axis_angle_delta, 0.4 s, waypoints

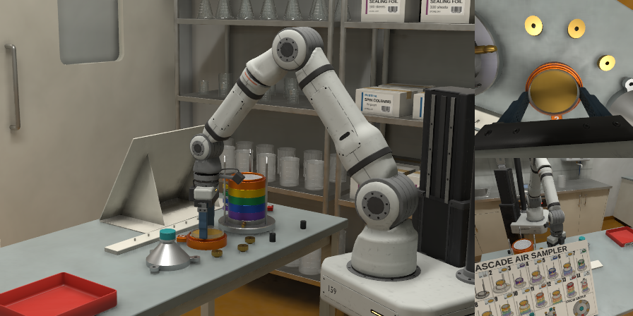R 270 -456 42, 0 0 -100, 63 78 0, 88. Base. Camera 1144 1181 621, -50 -84 -20, -86 51 0

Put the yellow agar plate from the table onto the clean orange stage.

position: -5.8 -0.8 12.4; rotation: 0.04 0.00 -1.00 9.6; gripper: 8.4
base: 0.0 0.0 0.0
